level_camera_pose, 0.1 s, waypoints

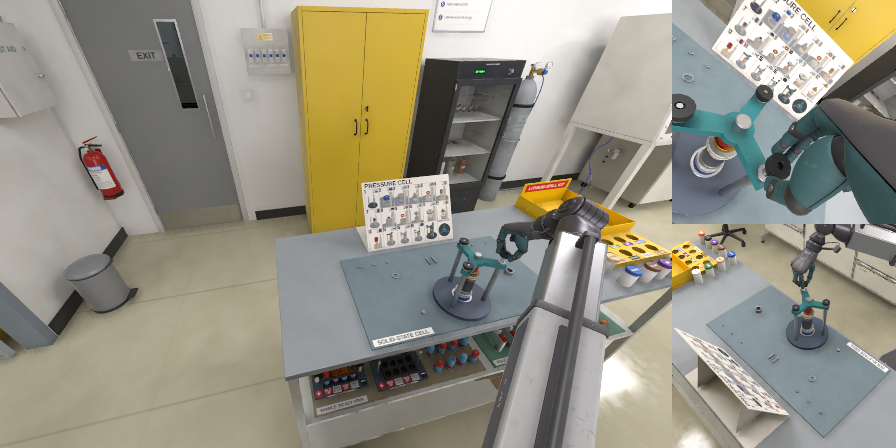R 510 517 595, 0 100 0, -22 0 98, 22, tips 15 26 122, 24 63 123, 6 63 123, -8 29 64, -17 31 56. Base. Camera 757, 0 57 82, 100 0 0
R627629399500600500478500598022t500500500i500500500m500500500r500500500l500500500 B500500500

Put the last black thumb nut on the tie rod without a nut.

R627631399500600500478500598007t501514496i499492498m501493497r500500498l500499502 B500500499
